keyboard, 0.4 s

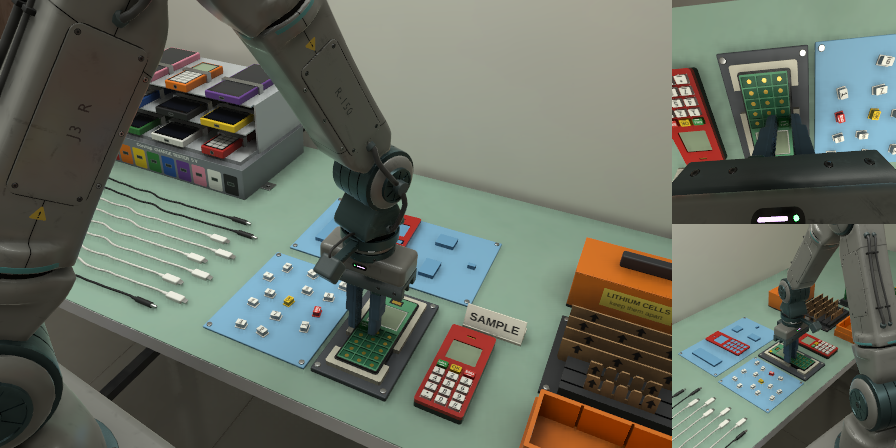R 39 555 583, -1 100 0, -88 -1 47, 17. Base. Camera 588, 0 57 82, 100 0 0

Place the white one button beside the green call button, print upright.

> a2 r10 q3
